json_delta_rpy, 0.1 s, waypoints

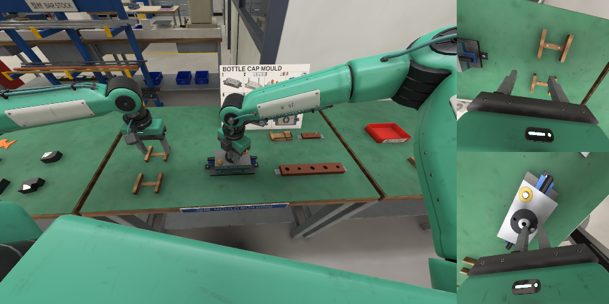R 482 59 90, 0 -1 -100, -58 -81 1, 20. L 429 327 137, -1 0 -100, -22 98 1, 67. Camera 131 16 544, 63 11 -77, 17 -98 0

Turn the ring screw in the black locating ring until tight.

{"right": {"position": {"x": -0.5, "y": 1.2, "z": 1.0}, "rotation": {"roll": 0.4, "pitch": -0.1, "yaw": 16.8}}, "left": {"position": {"x": -0.4, "y": 0.4, "z": -0.2}, "rotation": {"roll": -0.1, "pitch": -0.2, "yaw": 0.0}, "grip": 0.62}}
